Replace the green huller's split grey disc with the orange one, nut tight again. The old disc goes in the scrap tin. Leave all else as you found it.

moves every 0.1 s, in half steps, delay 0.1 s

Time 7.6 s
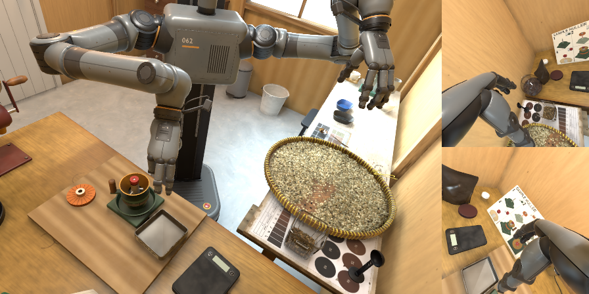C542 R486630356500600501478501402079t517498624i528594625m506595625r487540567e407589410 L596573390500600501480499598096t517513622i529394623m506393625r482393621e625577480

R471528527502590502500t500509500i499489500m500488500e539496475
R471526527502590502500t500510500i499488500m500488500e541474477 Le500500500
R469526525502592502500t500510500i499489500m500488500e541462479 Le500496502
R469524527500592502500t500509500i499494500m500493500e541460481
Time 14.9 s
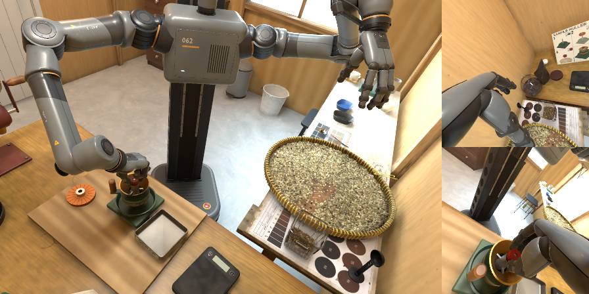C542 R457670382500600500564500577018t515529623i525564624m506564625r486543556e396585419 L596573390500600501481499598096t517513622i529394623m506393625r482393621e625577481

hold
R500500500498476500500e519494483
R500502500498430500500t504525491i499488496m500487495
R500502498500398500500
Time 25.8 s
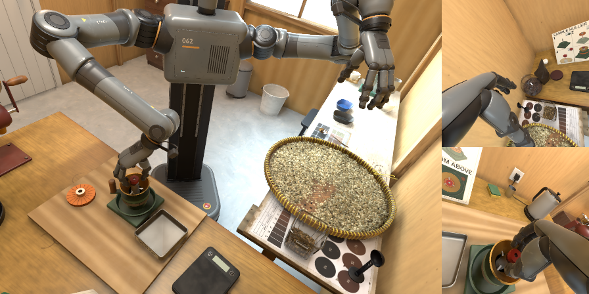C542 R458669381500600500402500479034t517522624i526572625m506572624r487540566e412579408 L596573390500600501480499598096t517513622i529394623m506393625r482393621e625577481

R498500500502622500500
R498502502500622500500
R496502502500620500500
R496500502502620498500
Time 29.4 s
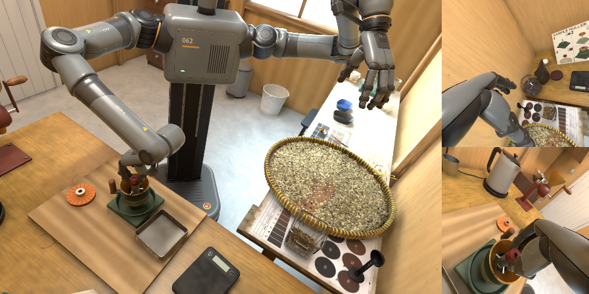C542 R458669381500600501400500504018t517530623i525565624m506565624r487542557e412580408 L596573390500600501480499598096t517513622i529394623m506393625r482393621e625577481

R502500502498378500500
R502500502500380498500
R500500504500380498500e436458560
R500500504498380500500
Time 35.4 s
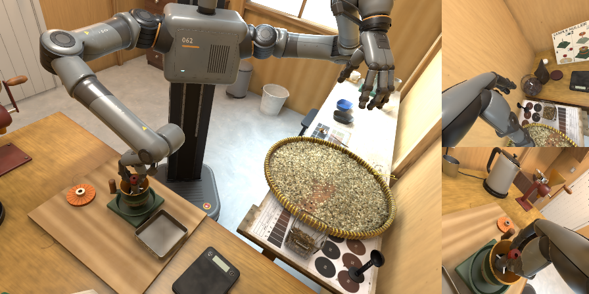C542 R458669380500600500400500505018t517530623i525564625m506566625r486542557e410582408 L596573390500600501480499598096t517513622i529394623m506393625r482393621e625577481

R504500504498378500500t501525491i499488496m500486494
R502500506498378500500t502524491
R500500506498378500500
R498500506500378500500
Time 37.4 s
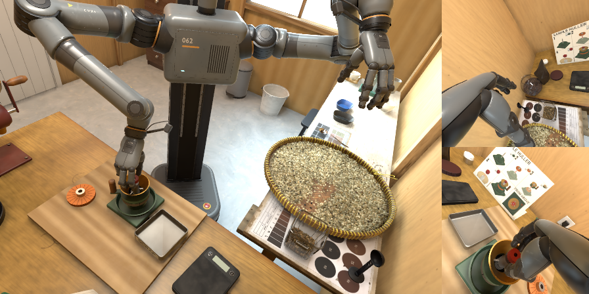C542 R458669381501600500456501410035t517521624i526573625m506573624r487540565e398573419 L596573390500600501481499598096t517513622i529394623m506393625r482393621e625577480

R500500500502620502500
R500500500502620502500e561538452
R498500500502620502500
R500500500502620502500
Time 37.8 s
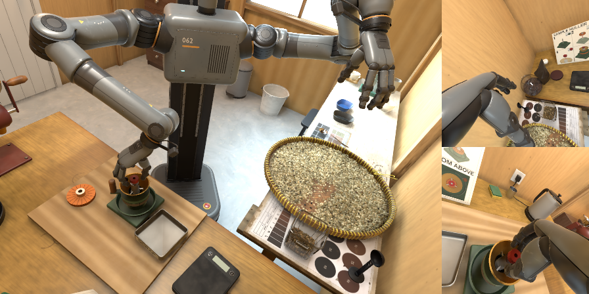C542 R458669381500600500403500477035t517521624i526572625m506573624r487540566e410581409 L596573390500600501480499598096t517513622i529394623m506393625r482393621e625577480

R498500500502620500500
R498500500500620500500
R496500502500620500500
R496500502502618500500
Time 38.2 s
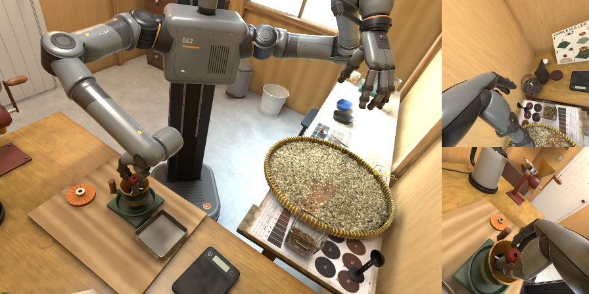C542 R458669381500600500421500561035t517521624i526572625m506573624r487540566e412589408 L596573390500600501480499598096t517513622i529394623m506393625r482393621e625577480

R496502502502618498500e473518517
R498502502500618498500
R498500500500620498500
R498498502500620498500
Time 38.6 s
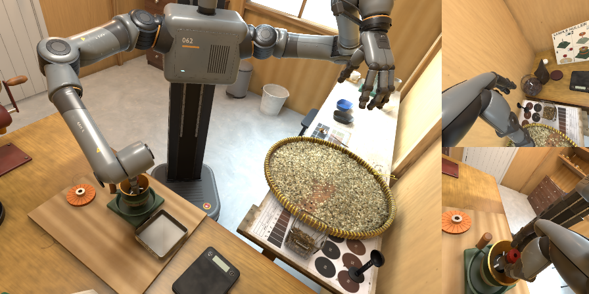C542 R457669381499600500496500600035t517521624i526572625m506573624r487540566e404593413 L596573390500600501480499598096t517513622i529394623m506393625r482393621e625577481

R498498502500620498500
R498500502500618498500t500503500i500498500m500498500
R498500500500618498500t500506500i499493500m500492500
R498498500498614498500i499490500m500490500
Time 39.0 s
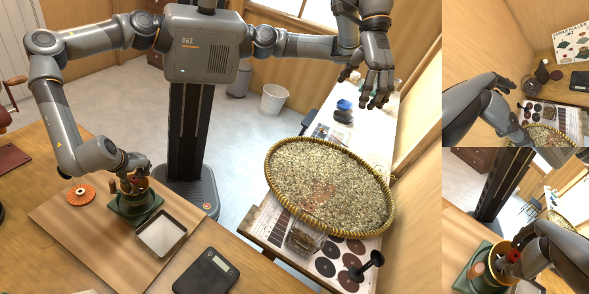C542 R457669382499600501575500566032t517522624i526571625m506571624r487540566e390591426 L596573390500600501481499598096t517513622i529394623m506393625r482393621e625577480

R498498500498576498500t500505500i500495500m500495500
R498498500498530498500t500505500i500500499m500500499
Rt500505500i500501500m500500499
Rt501509498i499493499m500493498
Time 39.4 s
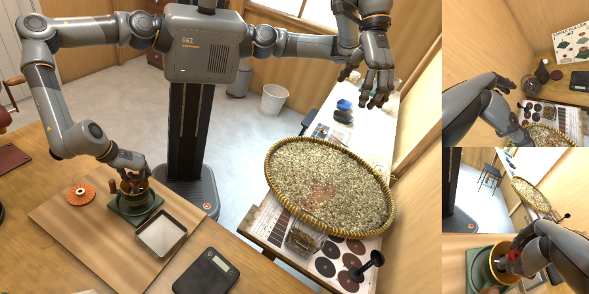C542 R457669382500600500596500527022t517528624i525566624m506568625r487540566e385587433 L596573391500600501480499598096t517513622i529394623m506393625r482393621e625577480

R500500498500494498500t502520493i499486497m500486496r500500497
R500500498498458500500t503530487i498480493m500481492
R500502498498414500500t503528488i499483494m500483493r500500497
R500502496498390500500t503526489m500484493r500500497
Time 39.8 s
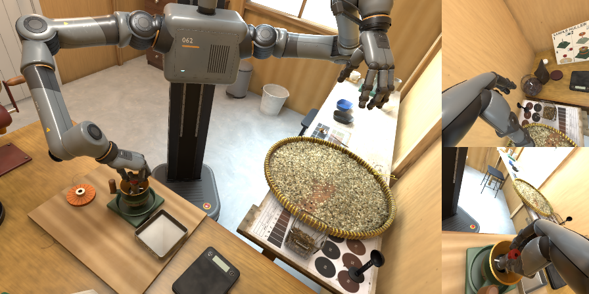C542 R457669382500600500589500546018t517531623i525564625m506566625r487540564e388591428 L596573391500600501480499598096t517513622i529394623m506393625r482393621e625577480

R502500496498384502500t503527489i499485495r500500497
R504500496498382502500r500500497
R504500496500382502500
R504500498500384502500t502527490m500485494r500501497
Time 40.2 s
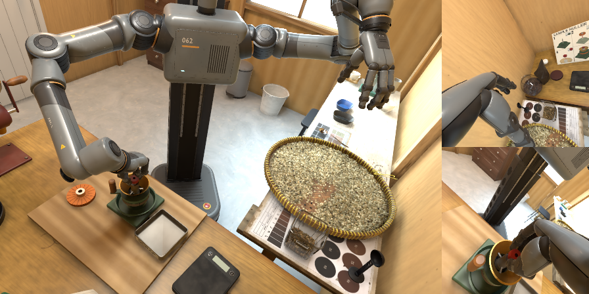C542 R457669381501600500524500597018t518530623i525563624m506566624r487540560e402594415 L596573390500600501480499598096t517513622i529394623m506393625r482393621e625577480

R506500498498384502500t501526490i499486495
R506500500498382502500t501525490m500486494
R506500500498382502500t501524491i499487496m500486495r500501499e533470477
R506500500498384500500m500487495
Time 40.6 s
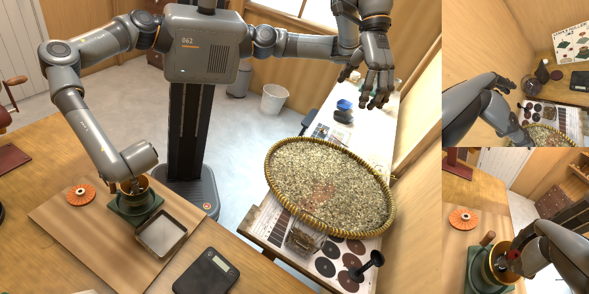C542 R457669381500600500443500582018t518530623i525563624m506565624r487541558e411591408 L596573390500600501480499598096t517513622i529394623m506393625r482393621e625577480

R506500502500384500500
R506500502500382502500
R506500504498382502500t501523492r500501499
R504500504498384500500
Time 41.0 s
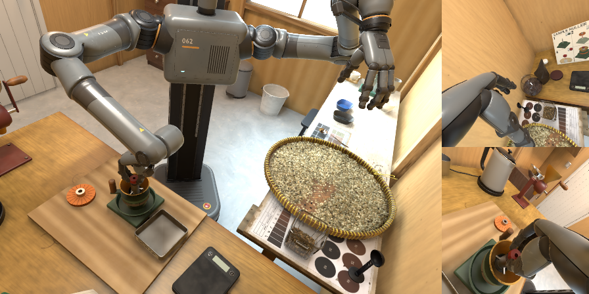C542 R458669380500600500401500512018t517530623i525563625m506566625r487542557e411584408 L596573390500600501480499598096t517513622i529394623m506393625r482393621e625578480

R504500504500384500500t501523492
R502500506500382500500i499488496m500487495
R502500506500382500500e444458550
R500500506500384500500
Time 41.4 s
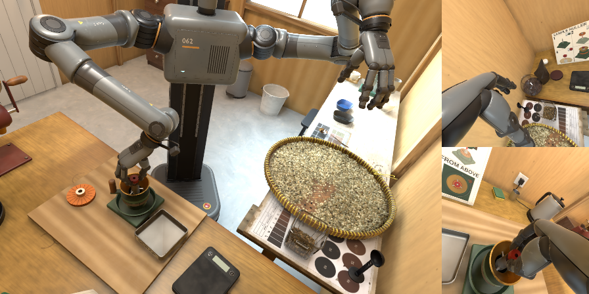C542 R458669381500600500425500434018t517530623i525563625m506566625r486543556e401576416 L597573390500600501480499598096t517513622i529394623m506393625r482393621e625577480

R498498506500384500500
R498494506500382500500
R496490506498388498500
R496490504496426498500
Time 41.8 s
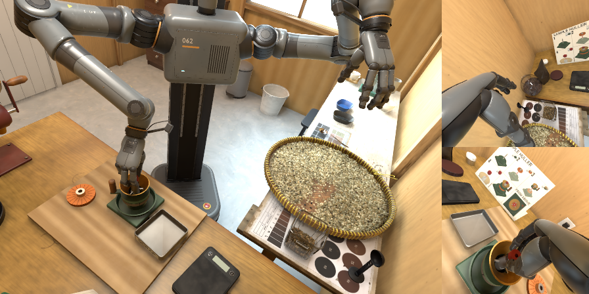C542 R458669381499600501490501401018t516530623i525563624m506566625r486543556e390571428 L597573390500600501480499598096t517513622i529394623m506393625r482393621e625577480

R498494502498470498500
hold
R498498502500498500500
R498498502
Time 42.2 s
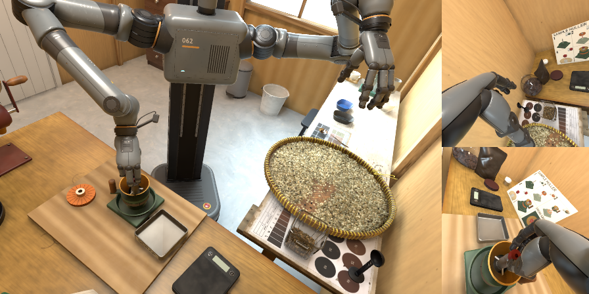C542 R458667382500600500522500403018t516530623i525563624m506566625r486543556e385569436 L597573390500600501480499598096t517513622i529394623m506393625r482393621e625577480

Rt501520493i499490496m500488495
R500498500t502525491i499487496m500486494
R498482498500506500500t503528489i499485495m500484493
R496464490500514500500t503529488
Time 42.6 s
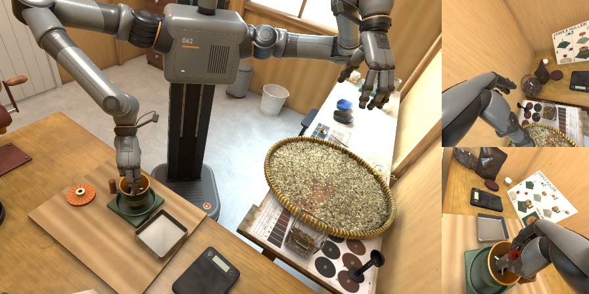C542 R458667382500600500522500402018t516530623i525563624m506566625r486543556e385568437 L596573390500600501480499598096t517513622i529394623m506393625r482393621e625577480

R487470460500532500500t503527489i499487495e512488486
R480490429500552500500t502520493i499490497m500488495
R477516413502562500500t503523492i499489496m500486495
R475538411502564500500t503527490i499487496m500485494
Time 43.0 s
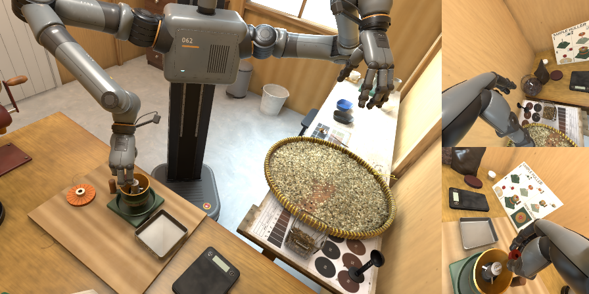C542 R454662371500600500493500400018t516529623i525562624m506566625r486543556e390568430 L596573391500600501481499598096t517513622i529394623m506393625r482393621e625577480

R477554417500564502500t504530488i499486495m500484493
R480562425500564502500
R482574439500564500500
R484584448498566500500
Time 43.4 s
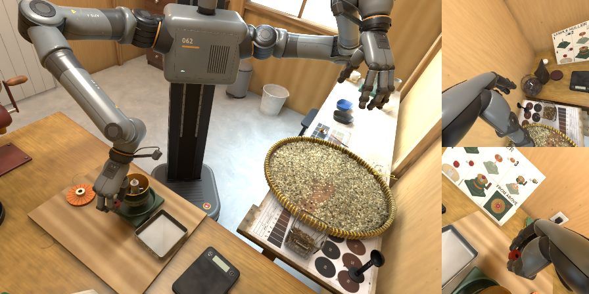C542 R450674354500600501448501414018t516530623i525562624m506566625r486543556e402577414 L596573390500600501480499598096t517513622i529394623m506393625r482393621e625577480

R489590460498564502500
R493592472500562502500
R496580486500548500500
R498560496498532500500
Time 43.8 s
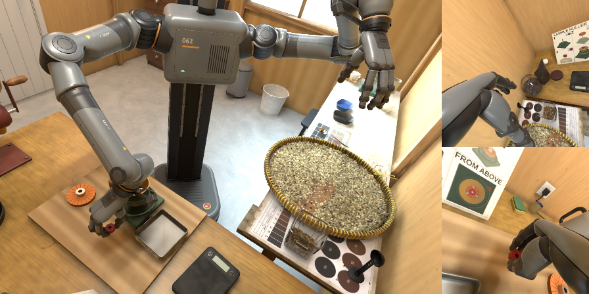C542 R447693346500600501415501447018t516530623i525562624m506566625r486543556e416593406 L596573390500600501480499598096t517513622i529394623m506393625r482393621e625577480

R500538500498516500500
R500526502t504524492i499488496m500486495
Rt501509498i500496499m500495499
R500506502t500499500i500501500m500501500
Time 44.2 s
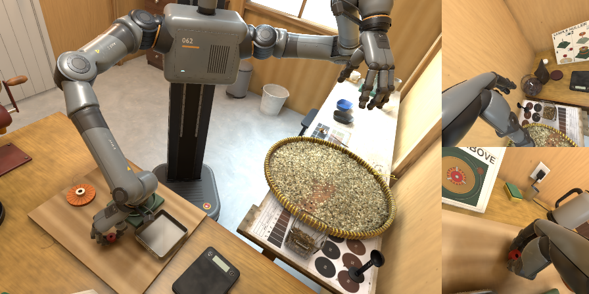C542 R447701346500600500410500456018t516529623i525562624m506566625r486543556e419598405 L596573390500600501480499598096t517513622i529394623m506393625r482393621e625577480

R500502500i500501500
Rt500499500i500502500m500502500
Rt500499500i500502500m500502500
Rt500496500i501506500m500505500r500500501
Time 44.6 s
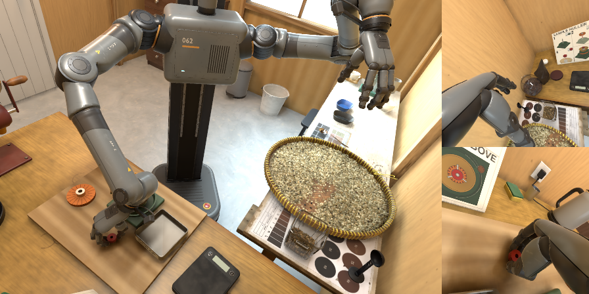C542 R447701346500600500410500455023t515527623i525565625m506568625r486543556e419598405 L596573390500600501480499598096t517513622i529394623m506393625r482393621e625577480

Rt501489500i501511500m500511499r500499505
Rt501490500m500512499r500497506
Rt501494500m500508499r500498507
Rm500499500r500499505
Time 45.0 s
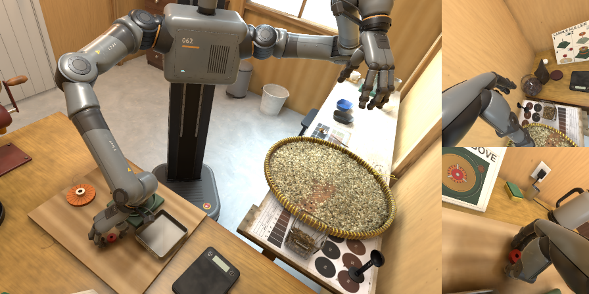C542 R447701346500600500411500455043t516518623i526575625m506579624r487541561e419598405 L596573390500600501480499598096t517513622i529394623m506393625r482393621e625577480

Rr500500504
hold
hold
R500474500
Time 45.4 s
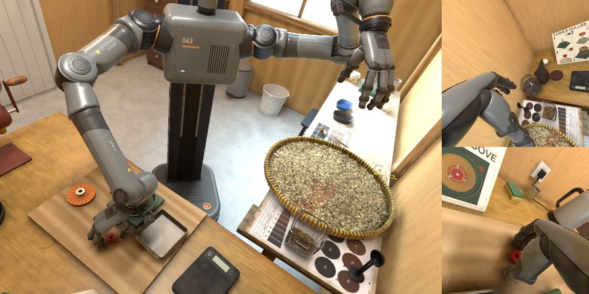C542 R447701346500600500411500455043t517517623i526576625m506577624r487540566e419598405 L596573390500600501480499598096t517513622i529394623m506393625r482393621e625577480

R500444504500502500500t500503500i500497500m500498500
R507420518500508500500t500505500i500495500m500495500e476444505
R511410536500512500500
R518408551500514500500t500504500i500497500m500496500
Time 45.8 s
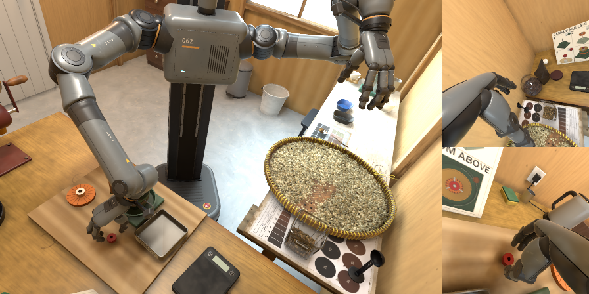C542 R448688349500600500409500459037t517520623i526573625m506573624r487540566e415588406 L596573390500600501480499598096t517513622i529394623m506393625r482393621e625578480

R520414565502516500500t501507499i500496499m500497499
R522422575502516502500t500501500i500499500m500499500
R527430581502516502500t500506499i500497499m500497499
R529438585502516500500t500498501i500501501m500500501
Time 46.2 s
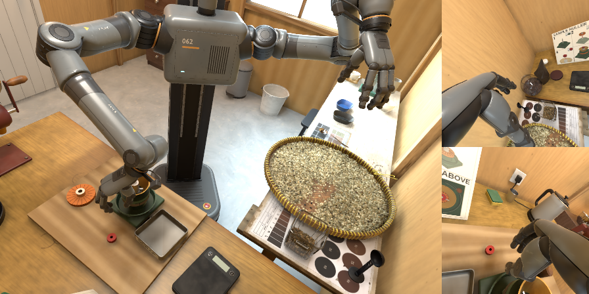C542 R453670363500600499405500469029t517524623i526570624m506570624r487540566e410579409 L596573390500600501480499598096t517513622i529394623m506393625r482393621e625578480

R529450585502516500500
R522474569502514502500
R515498548502510502500t500499500
R509508524
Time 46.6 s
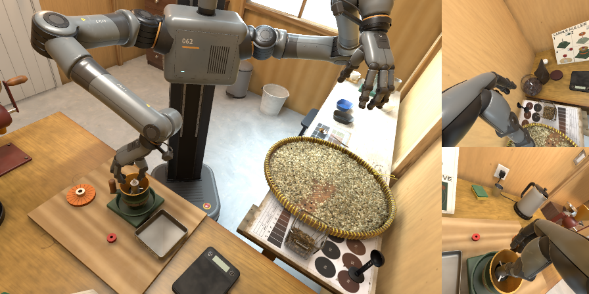C542 R458662379500600499402500479030t517523624i526570625m506570625r487540566e409577410 L596573391500600501480499598096t517513622i529394623m506393625r482393621e625578480

hold
hold
hold
R498518502
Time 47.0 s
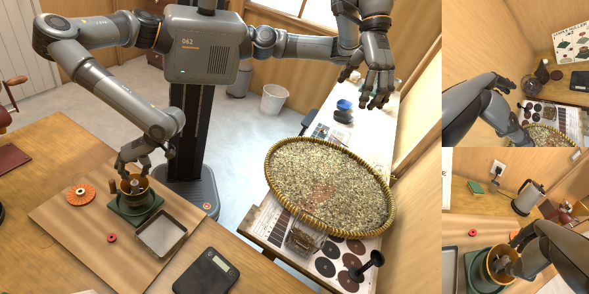C542 R458663380499600500402500480031t517523624i526570625m506570625r487540566e409577409 L596573390500600501480499598096t517513622i529394623m506393625r482393621e625578480

R496538502
R498548500
R500546500
R500536500
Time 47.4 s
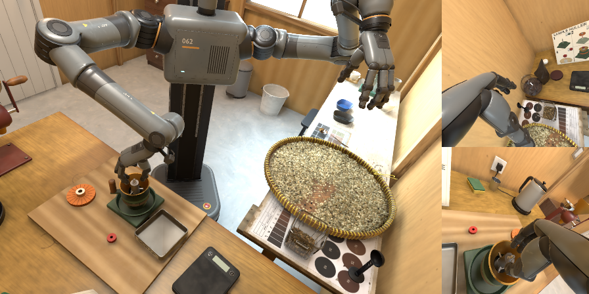C542 R458671381499600500402499480031t517523624i526570625m506570625r487540566e411581408 L596573390500600501480499598096t517513622i529394623m506393625r482393621e625578480

R500526502500500498500
R500512502
hold
hold
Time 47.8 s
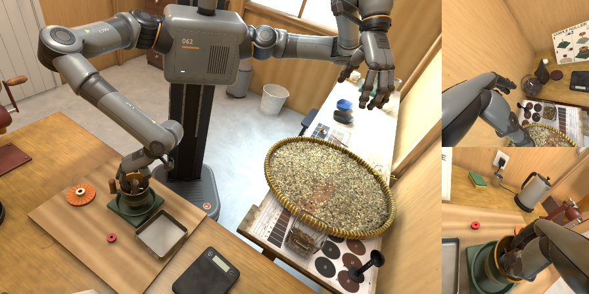C542 R458675381500600500402500480031t517523624i526570625m506570625r487540566e411583408 L596573390500600501480499598096t517513622i529394623m506393625r482393621e625578480

Rt500505500i499493500m500495500
R500500500
Rt500505500i499493500m500494500
Rt500504500i500498499m500494500
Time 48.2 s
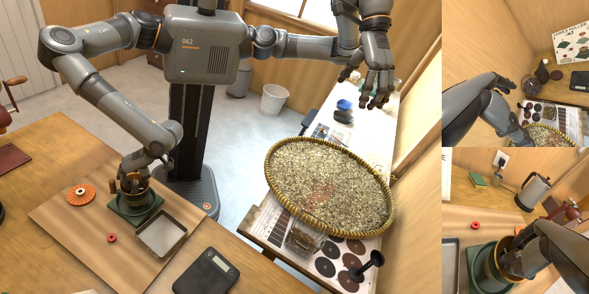C542 R458675381500600500402500480021t517528624i525565626m506566625r487540566e411583408 L596573390500600501480499598096t517513622i529394623m506393625r482393621e625578480

Rt500504500m500500499
Rt500507498i499493498m500496498
Rt502522492i499485496m500488495r500500498
Rt504535484i498478492m500481491r500500497
Rt503529488i498482494m500484493
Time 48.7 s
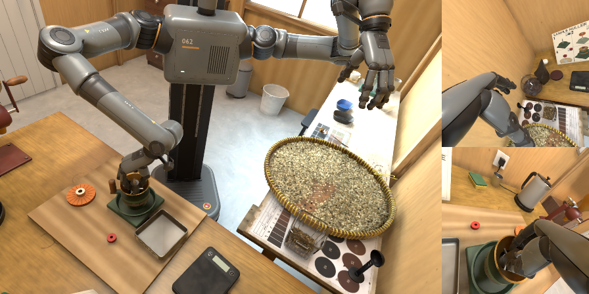C542 R458675381500600500402500480016t517531623i525563625m506564625r487540565e411583408 L596573390500600501481499598096t517513622i529394623m506393625r482393621e625578480

Rt503524491i499485495m500486494r500500497
Rt503523491i499486495m500487494r500500497
Rt502522491
Rt502523491m500487495r500500497
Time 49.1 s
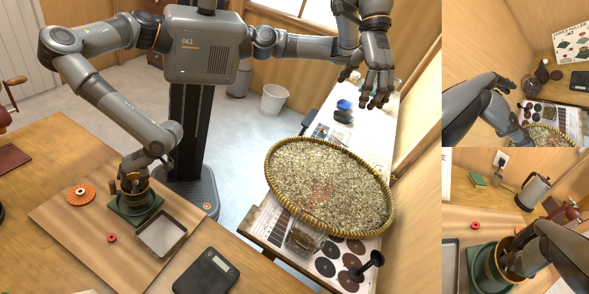C542 R458675381500600500402500480015t517531623i525562625m506564624r487540561e411583408 L596573390500600501480499598096t517513622i529394623m506393625r482393621e625578480

R500486500t503525490i499485494m500486494
R500464502t503524491i499485495r500501497
R502442502i499486495m500487494
R502428502t503523491r500501498
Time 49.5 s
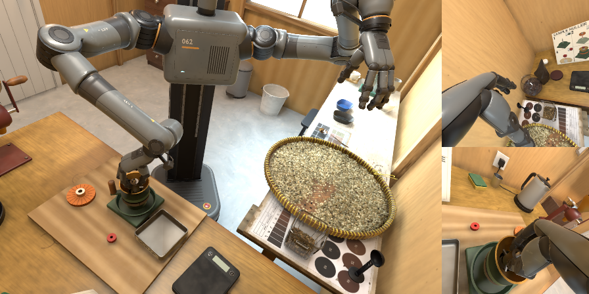C542 R458671381500600500402500480015t517531623i525562625m506564625r487541558e410580409 L596573390500600501480499598096t517513622i529394623m506393625r482393621e625578480

R500418502
R500414502
R483428517t503522492r500501499
R455454541500500502500e455464541
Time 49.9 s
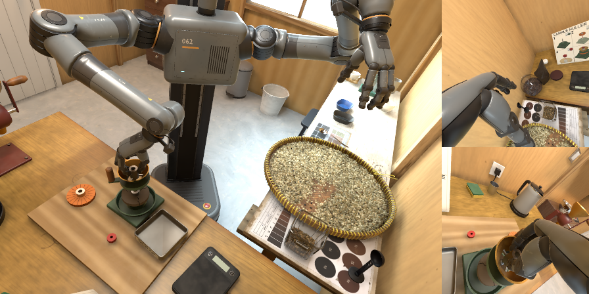C542 R458655381501600500402501480015t517531623i525562625m506564625r487542557e405573413 L596573390500600501480499598096t517513622i529394623m506393625r482393621e625578480

R438488562i499487495
R432520568
R434548566i499487496
R442562558
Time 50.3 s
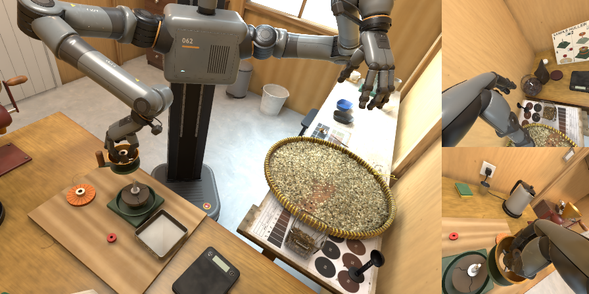C542 R445655394500600500402500480015t517531623i525562625m506564625r486543556e393570424 L596573390500600501481499598096t517513622i529394623m506393625r482393621e625577480

R450574550
R457582543
R465588537t503521493m500488495
R475592529
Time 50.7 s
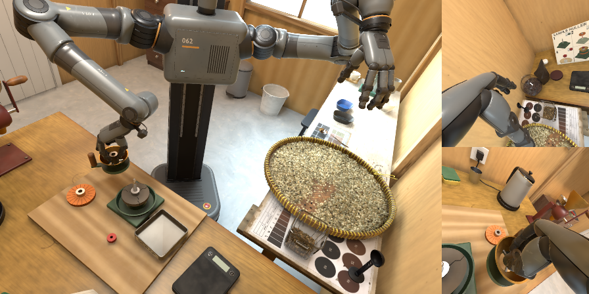C542 R434672404500600500402500480015t517531623i525562625m506564625r486543556e390576427 L596573390500600501481499598096t517513622i529394623m506393625r482393621e625577480

R483586519t503519493i499488496
R492570510i499489496e519532473
R498548504t503519494m500489495e519528477
R502530500t503520493i499488496m500488495
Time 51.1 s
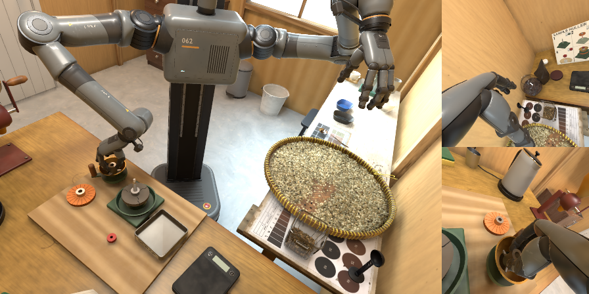C542 R431690407500600500402500480016t517531623i525562625m506564625r486543556e393584422 L596573390500600501480499598096t517513622i529394623m506393625r482393621e625577480

R500518502t502510497i500494498m500494498
Rt500501500i500501500m500500501
Rt500499500m500501500
Rt500499500i500502500m500502500
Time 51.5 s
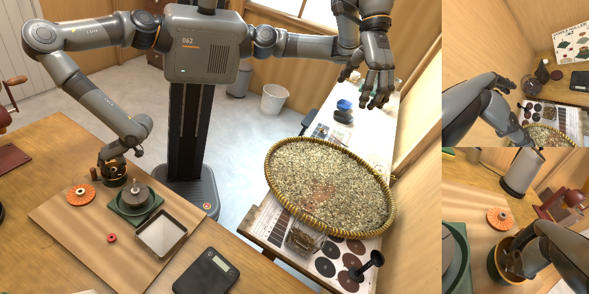C542 R431693407500600500402500480018t517529623i525563625m506565625r486543556e394586421 L597573390500600501480499598096t517513622i529394623m506393625r482393621e625577480

Rt500499500i500502500m500503500
Rt500498500i500503500m500503500
R500500500t500494500i501507500m500505500r500499504
Rt500493500r500499505
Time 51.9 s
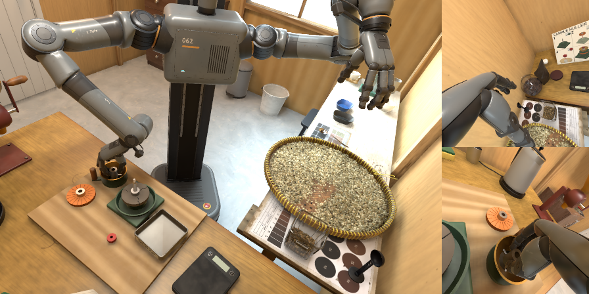C542 R431693407500600500402500480023t517527623i525566625m506568625r486543556e394586421 L596573390500600501480499598096t517513622i529394623m506393625r482393621e625577480

Rt500497500m500503500r500499505
Ri500501500m500503500r500499506
Rm500503500r500499505
Rm500504500r500499504
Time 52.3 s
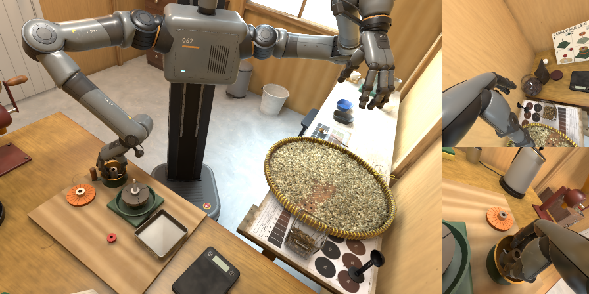C542 R431693407500600500402500480031t517522623i526571625m506569624r487541564e394586421 L597573390500600501480499598096t517513622i529394623m506393625r482393621e625577480

hold
Rr500500501
hold
Rm500503501
R500486500
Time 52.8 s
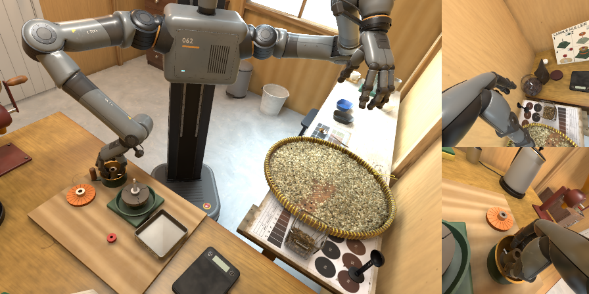C542 R431693407500600500402500480031t517523623i526571625m506570624r487540566e394586421 L596573390500600501480499598096t517513622i529394623m506393625r482393621e625577480

R500464500
R506440492t500497500i500503499m500504500
R519420481i500503500m500502500
R535414465
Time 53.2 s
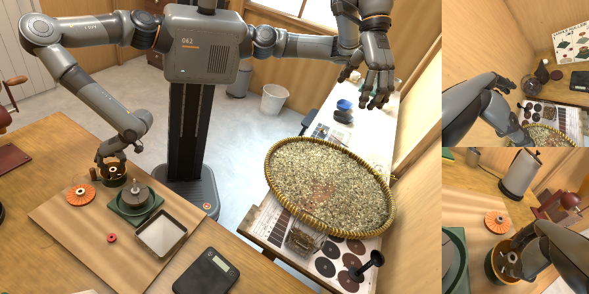C542 R432684406500600500402500480035t517521623i526572624m506575625r487540566e391580424 L596573390500600501481499598096t517513622i529394623m506393625r482393621e625577480

R549422452m500499500
R558434442
R564442436
R568452434e551490454
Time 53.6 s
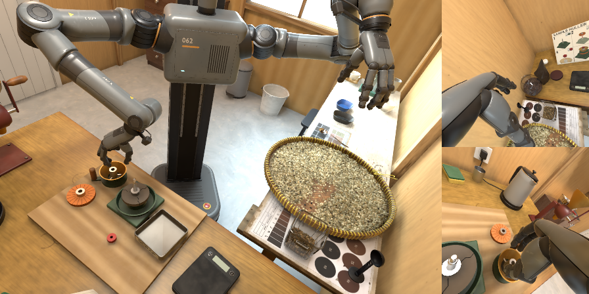C542 R443668396500600500402500480038t517520623i526574625m506574625r487540566e397576419 L596573390500600501480499598096t517513622i529394623m506393625r482393621e625577480

R570462432
R560480442
R543504461
R523514477
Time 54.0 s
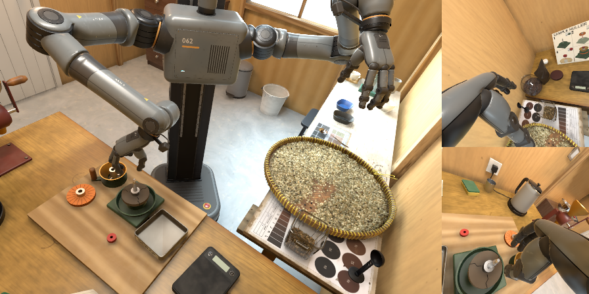C542 R456662383499600501402500480038t517520623i526574625m506574625r487540566e408576411 L597573390500600501480499598096t517513622i529394623m506393625r482393621e625577480

R508508490
hold
hold
hold
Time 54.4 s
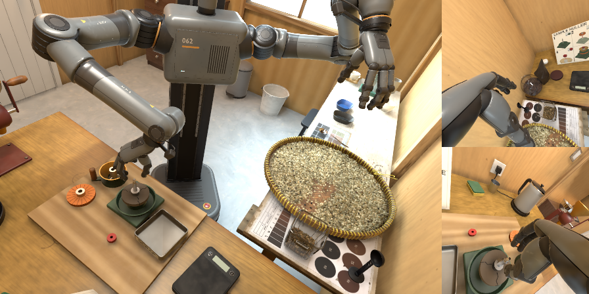C542 R458663381500600500402500480038t517520623i526574625m506574625r487540566e409577410 L596573390500600501480499598096t517513622i529394623m506393625r482393621e625577480

R500516500
R498534500
R498546502
R500548502
